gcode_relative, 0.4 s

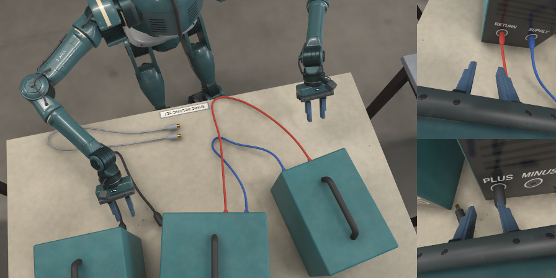R 631 -422 122, 71 -10 -69, -14 -99 0, 38. L 619 293 170, 66 -13 -74, -20 -98 -1, 36. Base. Camera 938 -249 1323, -33 14 -93, 44 90 -2

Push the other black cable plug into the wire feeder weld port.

T1 G91 G1 X-7.5 Y65.6 Z-31.1 A0.0 B-1.7 C12.8 S38.4
